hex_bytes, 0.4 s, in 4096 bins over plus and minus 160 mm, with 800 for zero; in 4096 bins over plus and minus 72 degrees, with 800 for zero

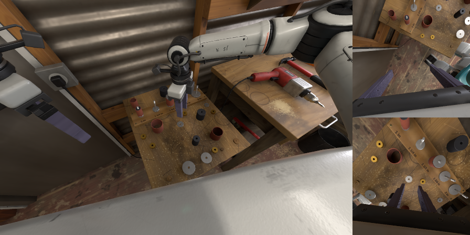R 27 421 336, 6 100 -2, 39 -1 92, 45. L -307 286 169, 0 100 0, 88 0 -47, 128. Base. Head -12 55. Camera 1275, 0 82 57, 100 0 0

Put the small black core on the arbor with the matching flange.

4835328AD804856809A68800800800800800800000800800800800800
